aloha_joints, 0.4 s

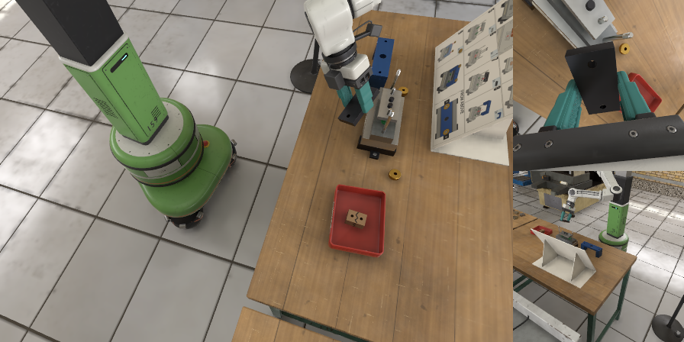R joints -68 69 101 119 -45 -74 57, 772 20 995, 46 -3 -89, 82 -38 43, 48. Torso joints 568. Base. Camera 811 -501 1561, -28 40 -87, 90 43 -8
[-1.188, 1.201, 1.769, 2.081, -0.780, -1.285, 0.992, 0.51, 0.568, 0.000, 0.000, 0.000]

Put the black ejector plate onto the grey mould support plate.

[-1.133, 1.210, 1.582, 1.624, -1.287, -1.378, 1.094, 0.40, 0.568, 0.000, 0.000, 0.000]
